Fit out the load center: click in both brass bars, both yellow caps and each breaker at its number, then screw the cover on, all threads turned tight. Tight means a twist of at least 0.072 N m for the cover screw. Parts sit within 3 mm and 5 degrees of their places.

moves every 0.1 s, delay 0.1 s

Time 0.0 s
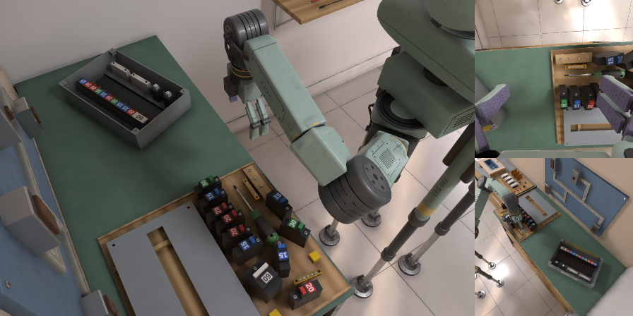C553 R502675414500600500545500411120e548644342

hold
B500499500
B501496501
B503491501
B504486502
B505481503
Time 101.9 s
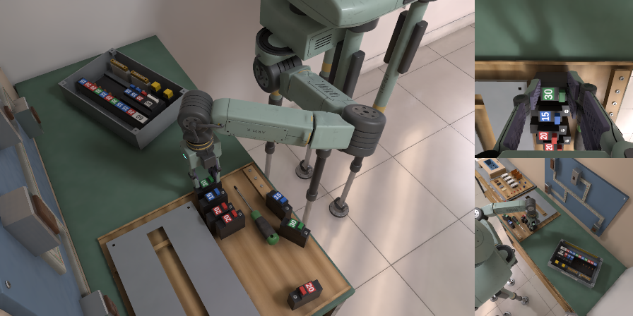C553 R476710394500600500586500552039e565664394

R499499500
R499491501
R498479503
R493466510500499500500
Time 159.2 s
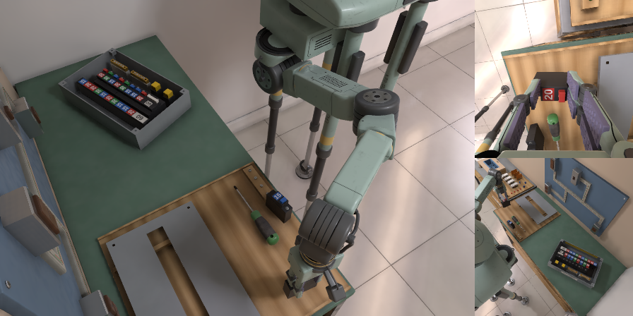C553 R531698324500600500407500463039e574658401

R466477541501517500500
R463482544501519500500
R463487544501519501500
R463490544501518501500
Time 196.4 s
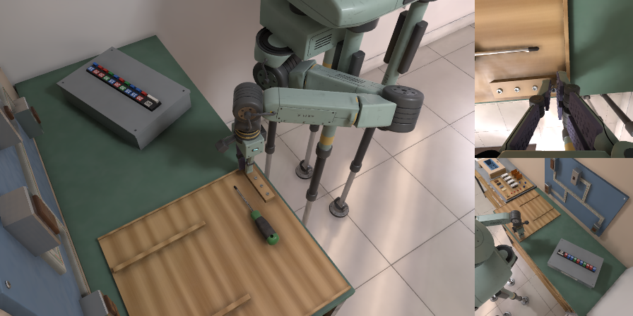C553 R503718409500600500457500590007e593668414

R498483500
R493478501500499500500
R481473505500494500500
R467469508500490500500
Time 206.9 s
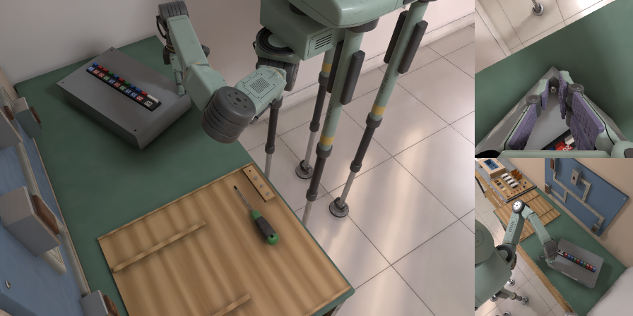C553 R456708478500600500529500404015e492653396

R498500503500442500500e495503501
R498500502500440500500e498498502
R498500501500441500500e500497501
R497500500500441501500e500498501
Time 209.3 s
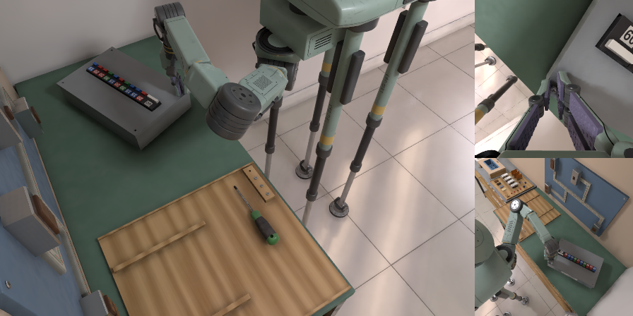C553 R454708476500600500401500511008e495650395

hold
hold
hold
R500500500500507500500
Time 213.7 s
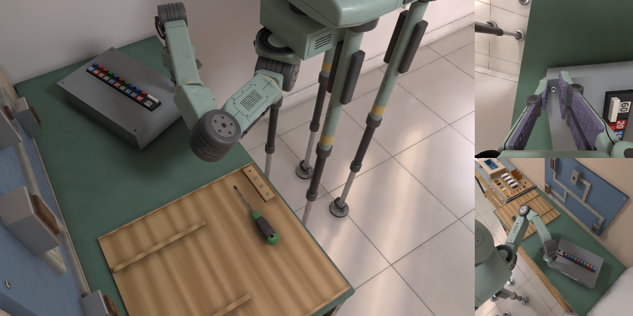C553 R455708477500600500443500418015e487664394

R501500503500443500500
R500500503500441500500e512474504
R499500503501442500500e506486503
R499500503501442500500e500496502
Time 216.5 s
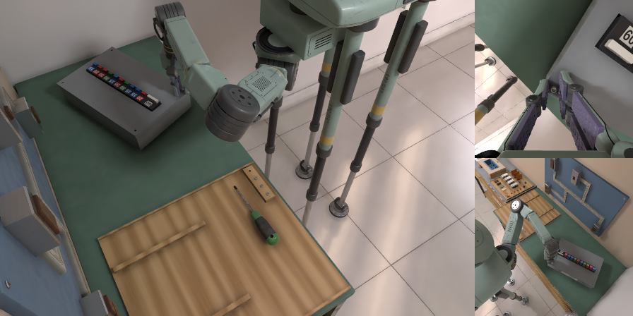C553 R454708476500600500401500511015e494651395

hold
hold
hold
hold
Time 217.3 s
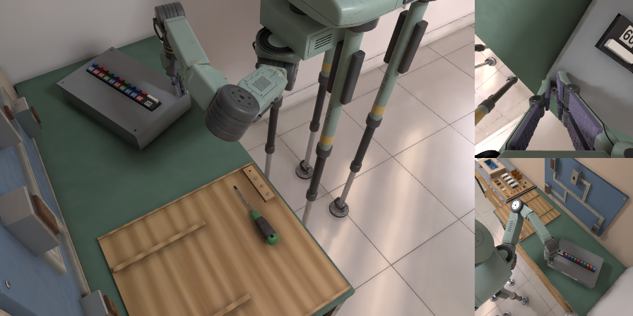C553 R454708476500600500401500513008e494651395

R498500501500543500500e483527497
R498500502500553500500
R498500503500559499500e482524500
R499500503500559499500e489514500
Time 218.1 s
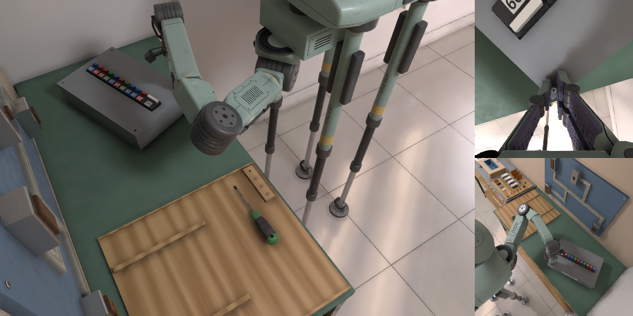C553 R452708478499600500491500600008e485663395

R502500502500560499500e496503501
R503500502500560499500e499500500
R503500501500559499500e501496501
R504500501500560500500e500501500
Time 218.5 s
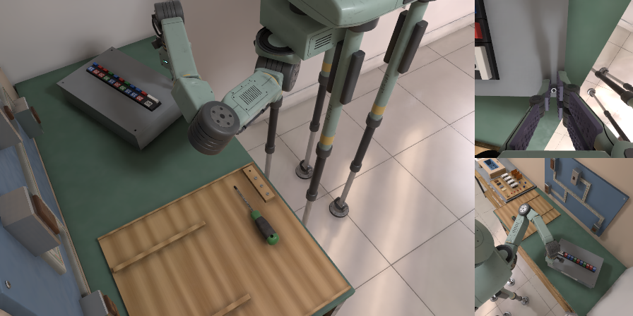C553 R453708479500600500568500573008e484664396

R504500500500559500500e499502501
R504500499499559500500e502497500
R503500498499559500500e501501499
R503500498499559500500e500503499
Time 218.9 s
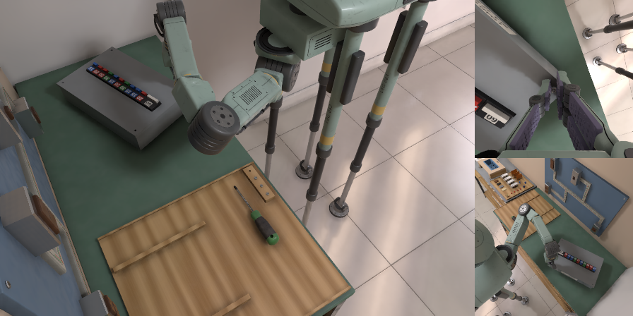C553 R455708480499600500599501488008e484664395

R503500497499559500500e504497499
R502500497499559500500e506494498
R501500496499560500500e503501498
R501500496499559500500e502502498
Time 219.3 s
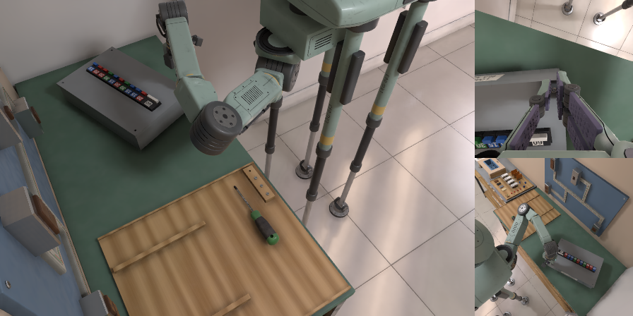C553 R456708479500600500566501425008e485663395

R500500496499559500500e503500498
R499500496499558500500e504499497
R498500496500558500500e503500499
R498500497500556500500e496511499
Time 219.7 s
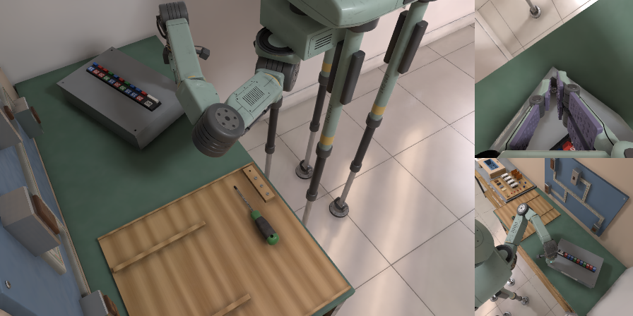C553 R456708478500600500488500401008e487664394

R498500498500548500500
R498500498500539500500
R498500499500522501500
R499500500
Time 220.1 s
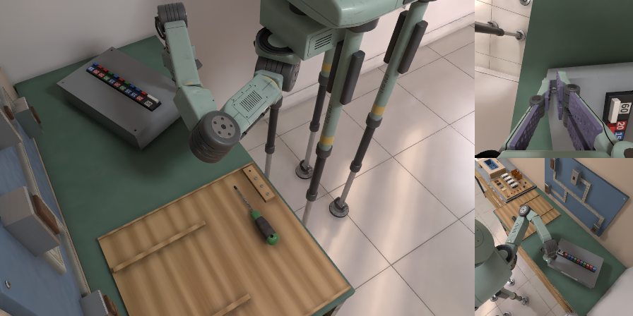C553 R456708476500600500428501431008e484671394

hold
R499500500500500500500
hold
hold
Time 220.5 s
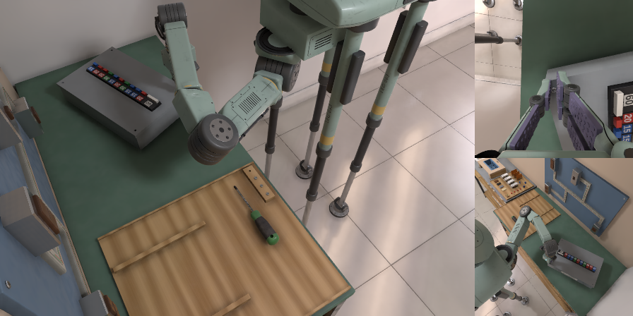C553 R455708476500600500423500437008e483672394

R499500500500499500510
R499500500500499500507
hold
hold
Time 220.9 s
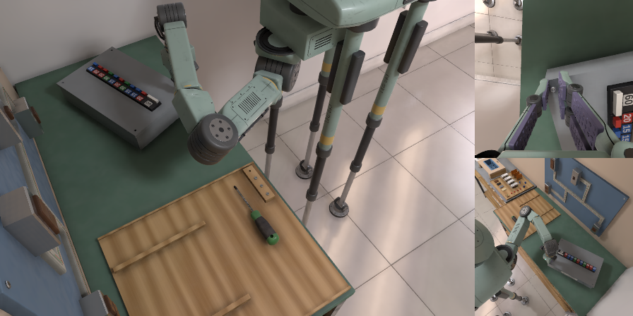C553 R455708476500600500423500436015e483672394

R501500500500498500500
R501500501500487500500
R501499502500472500500
R501499502500458500500e514472500
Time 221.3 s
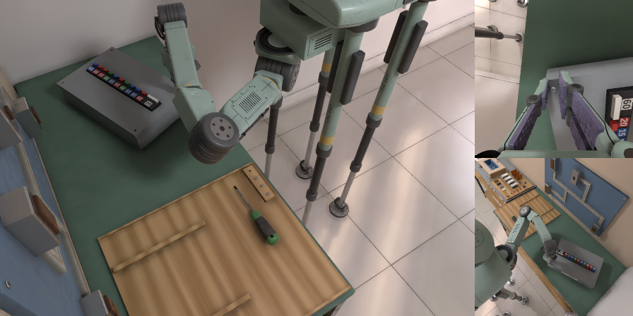C553 R455708477500600500431500428015e483671394

R502499502500447500500
R501500503500443500500
R500500503500441500500
R499500503500442500500e508481504
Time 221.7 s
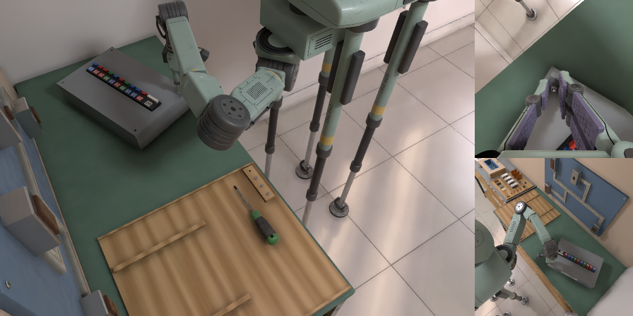C553 R456708478500600500498500400015e490658395

R499500502500441500500e500496502
R499500503500442500500e496503499
R498500502500441501500e497501501
R498500502500441501500e498500501
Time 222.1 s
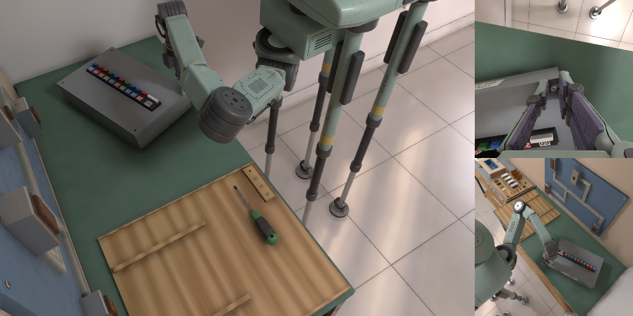C553 R455708479500600500573500431015e491654396

R497500501500441500500e497502500
R497500500500442500500e496504500
R497500500500442500500e500497501
R497500500500442500500e501498499
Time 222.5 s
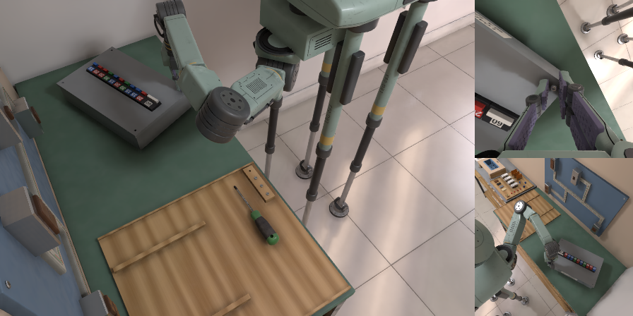C553 R454708479500600500600500508015e489654396

R497500499500442500500e500501499
R497500498500442500500e500502499
R498500498500442500500e501501499
R499500497500441501500e503501498
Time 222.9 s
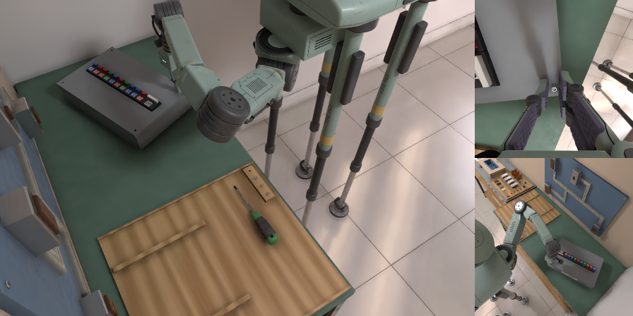C553 R453708479501600500562500578015e490654396

R499500497500441501500e504500498
R500500497500441500500e504499499
R500500497500441500500e503499499
R501500497500442500500e504499498
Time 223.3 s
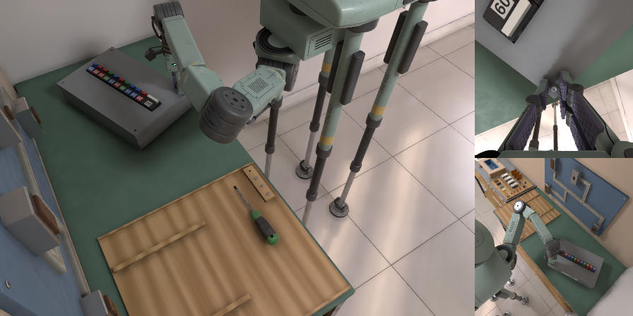C553 R453708477500600500484500599015e491654396

R502500497500441500500e504500498
R502500498500442500500e504499499
R502500498500442500500e506495500
R502500499500450500500e508489501
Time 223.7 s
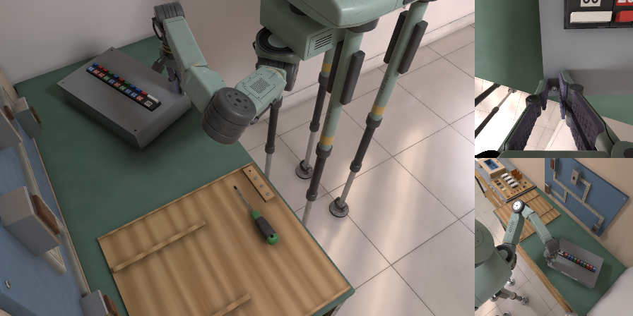C553 R453708476500600500416500554015e493653395

R502500499500462500485e503498499
R502500500500478500500e498505499
hold
hold
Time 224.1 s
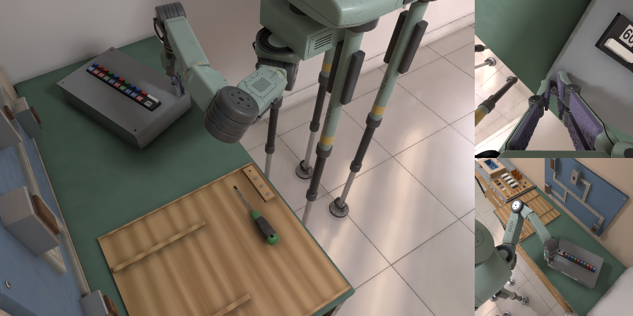C553 R454708476500600500401500512008e494652395

R500500500
hold
hold
hold
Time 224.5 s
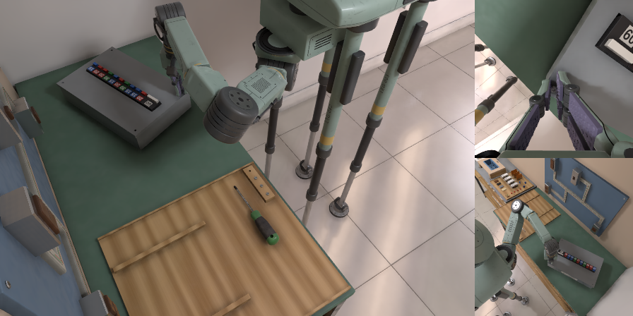C553 R454708476500600500401500512007e494653395

R500500500500502500500
R499500500500513500500
R499500501500527500500
R498500501500542500500e483525498
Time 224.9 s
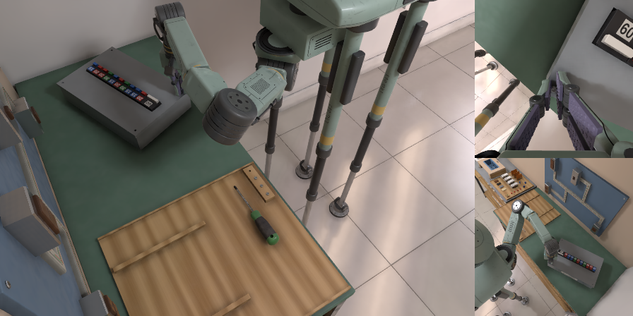C553 R454708476500600500403500523007e493654395

R498500502500553500500
R498500502500557499500e487517500
R499500503500558499500e491509502
R499500503500559500500e495503502
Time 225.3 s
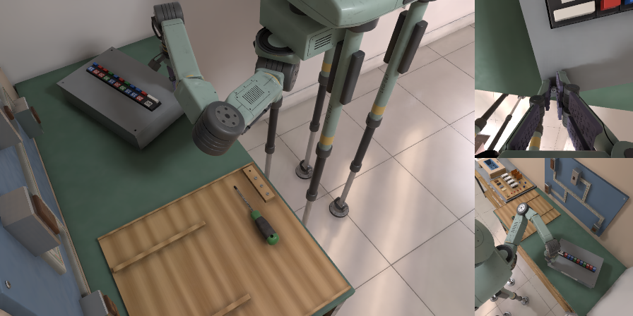C553 R453708477500600500444500583007e487663394

R500500503500560500500e498498502
R501500503500560500500e498499501
R501500503500559500500e497501501
R502500502500559499500e497501501
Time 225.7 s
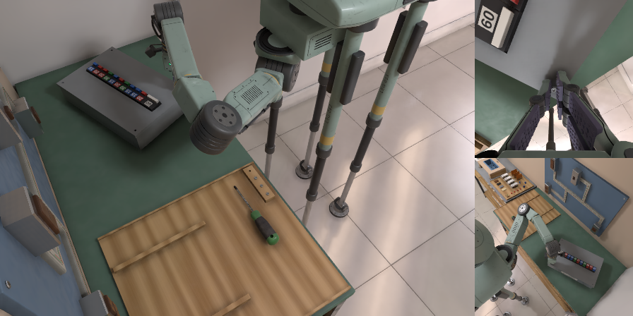C553 R453708478500600500523500597007e485663395

R503500502500559499500e499500500
R503500501500560500500e500499501
R503500501500558500500e500500500
R503500500500559500500e500500501
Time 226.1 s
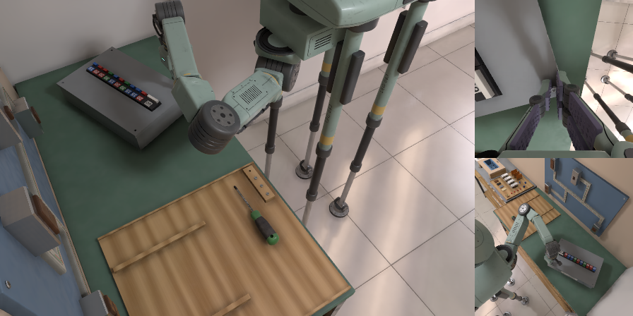C553 R453708479500600500588500548007e484663396

R503500499499558500500e501499500
R503500499499559500500e502498499
R503500498499558500500e501501499
R503500497500558500500e503501499
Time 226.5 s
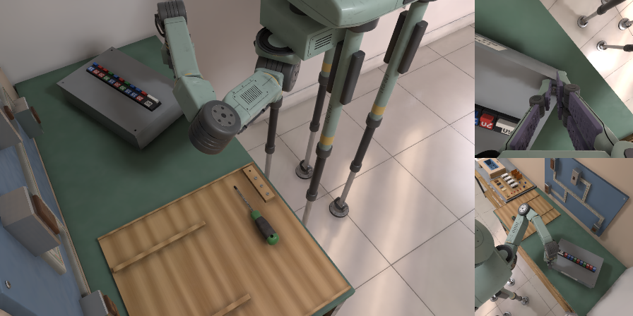C553 R455708479500600500595500468007e484663395

R502500497499559500500e503501497
R501500496499560500500e502502498
R501500496499559500500e503500498
R500500496500558500500e506497498
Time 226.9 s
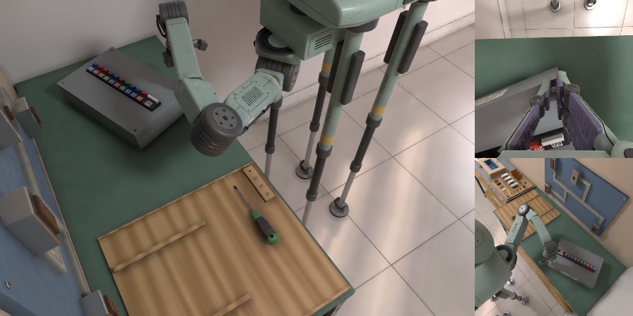C553 R456708478500600500540500408007e485664395

R499500496500559500500e506495499
R499500496499560500500e501502499
R498500497499558500500e501501498
R498500497500549500500e499505499
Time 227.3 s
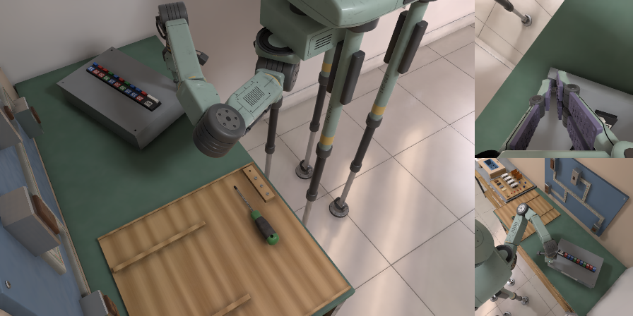C553 R456708477500600500450500413007e487665394

R498500498500538500500
R499500499500521501500
R499500500500508501500
hold
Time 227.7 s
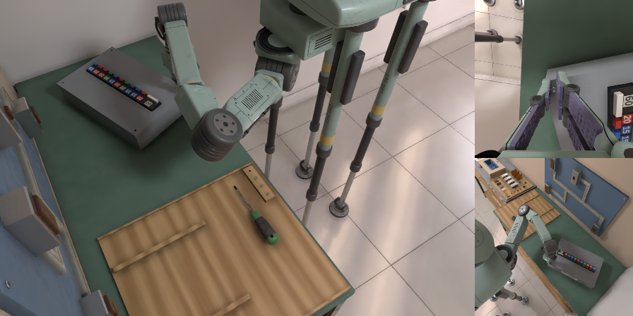C553 R455708476500600500423500436007e485668394

R500500500500500500500
R500500500500500500510
R500500500500500500508
hold
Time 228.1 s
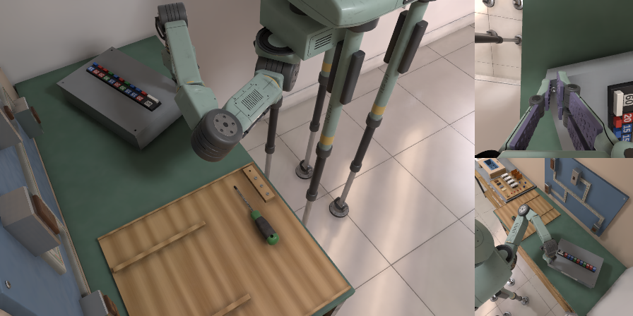C553 R455708476500600500423500436011e485668394

hold
R500500500500497500500
R500500501500486500500
R501500501500472500500
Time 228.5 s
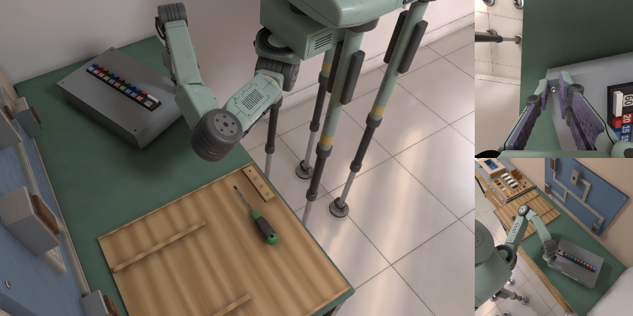C553 R455708476500600500425500434015e485668394

R502500502500458500500e514473502
R501500502500448500500
R500500503500443500500
R500500503500441500500e508480504
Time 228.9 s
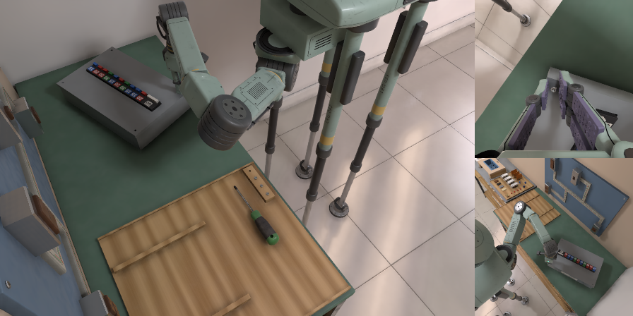C553 R456708477500600500477500403015e490658394

R500500503501441500500e500496502
R499500503501442500500e495505500
R498500503500442500500e495501502
R498500502500442500500e498498502
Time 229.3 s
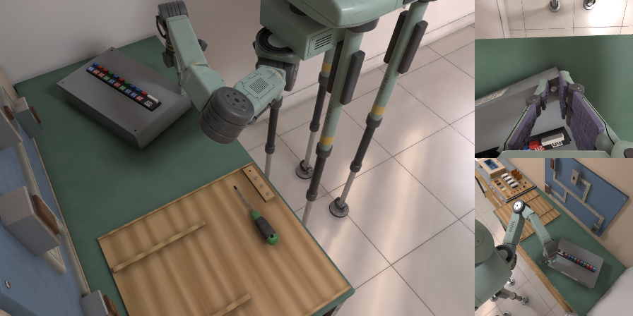C553 R455708479500600500565500424015e491653396

R498500502500441500500e497501501
R497500501500441500500e496504499
R497500501500440500500e496502501
R497500500500440500500e499499500
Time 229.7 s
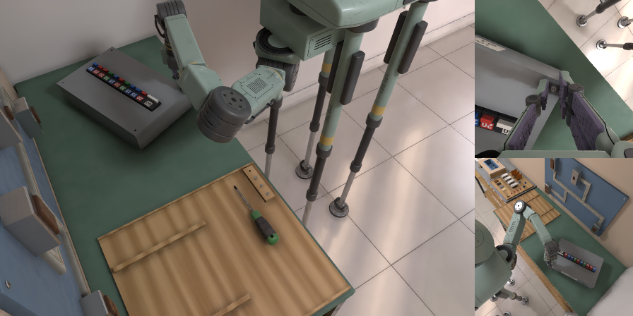C553 R454708479500600500599500487015e490654396

R497500499500442500500e500499500
R497500498500442500500e501499500
R497501498500441500500e502500500
R498500498500442500500e500503499
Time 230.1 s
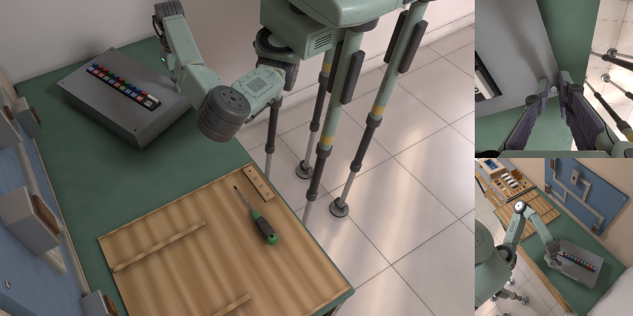C553 R453708479500600500577500564015e490653396

R499500497500441500500e503500499
R499500497500440500500e503498500
R500501497499440500500e502501498
R500500497500442500500e504499499
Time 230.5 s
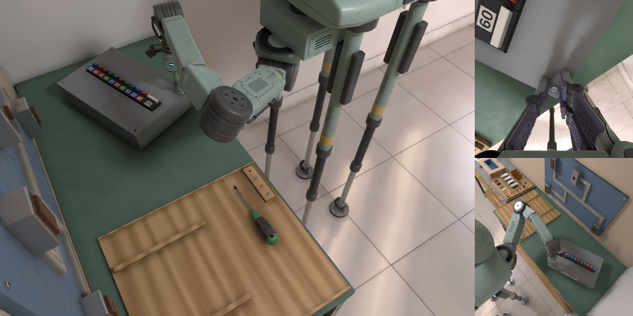C553 R453708478500600500504500600015e491653396

R501500496500442500500e505498499
R501500497500441500500e503502498
R502500498500441500500e500505498
R502501498500443500500e504499499
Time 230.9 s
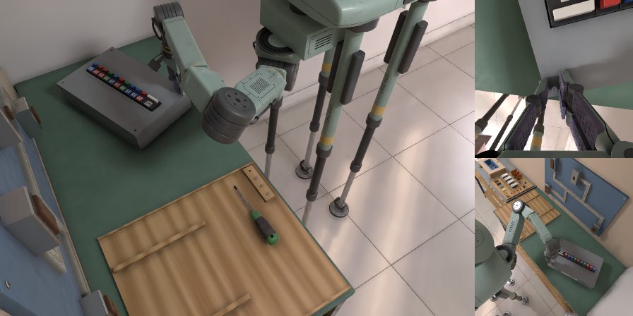C553 R453708477500600500429500570015e492653395

R503500499500452500500
R503500499500462500485e511483504
R501500500500478500500
R500501500
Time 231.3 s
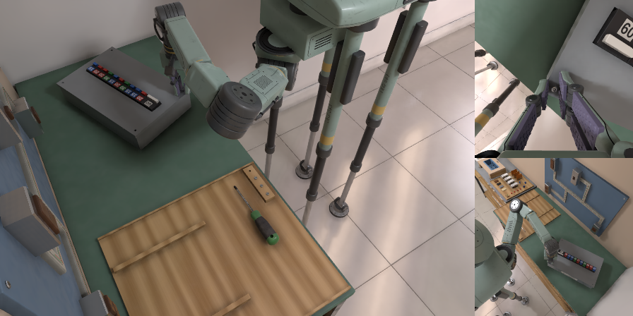C553 R454708476500600500401500513010e496649396

R500501500500499500500
hold
hold
hold
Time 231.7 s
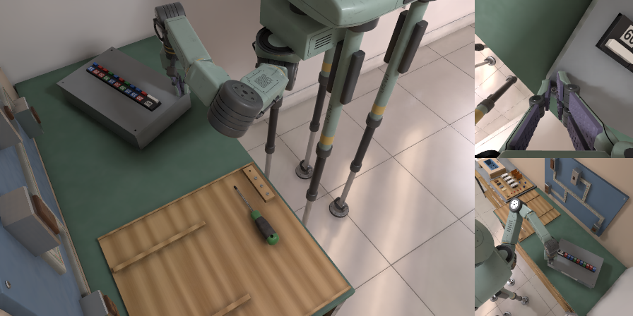C553 R454708476500600500401500511008e496649396

hold
R500500500500502500500
R499500500500514500500
R499500500500529500500
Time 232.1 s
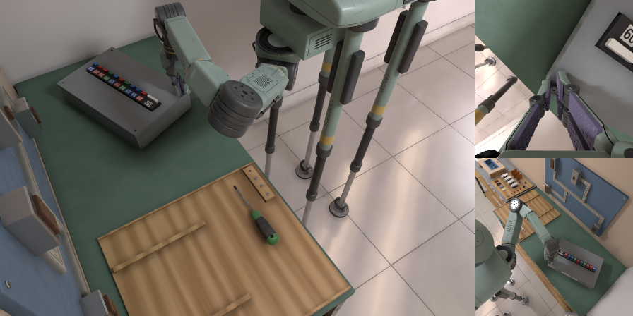C553 R454708476500600500401500514007e496649396

R498500501500544500500e482527497
R498500502500553500500
R498500502500558500500
R498500503500561500500e485520500
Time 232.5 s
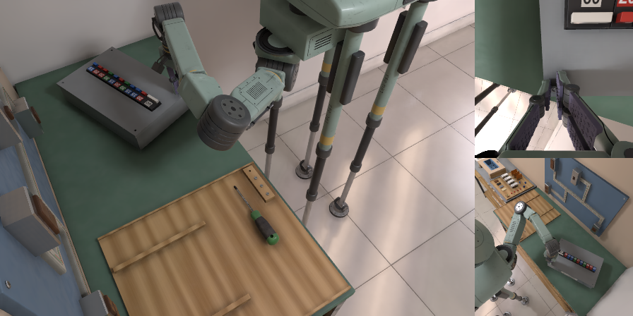C553 R453708477500600500437500578007e488661394

R499500503500560500500e492507502
R500500503500559500500e495503502
R501500503500560500500e497500502
R501500503500559500500e497500502
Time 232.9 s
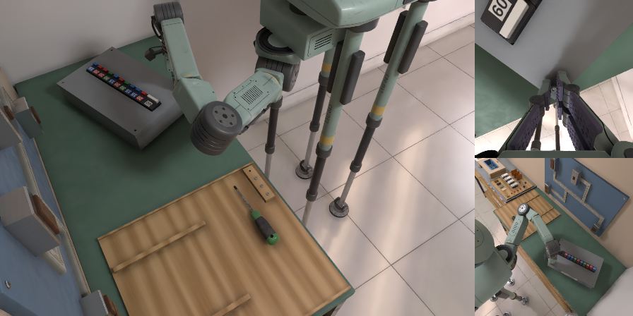C553 R453708478500600500507500600007e485663395

R502500502500559500500e498501501
R502500502500559500500e498500502
R503500501500560500500e498501502
R503500501499560500500e499500500
